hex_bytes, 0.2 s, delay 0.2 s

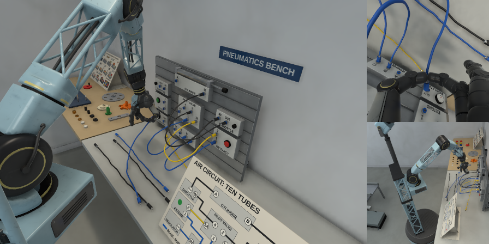R -154 608 1086, 22 97 10, -91 17 37, 0, tips 0 -12 159, 30 95 177, 0 8 161, -30 94 176. Base. Camera 769, 3 49 87, 100 -5 0

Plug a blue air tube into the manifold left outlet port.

82167DA3191F829A3EFFF800800800800800800800800800800800800800800800
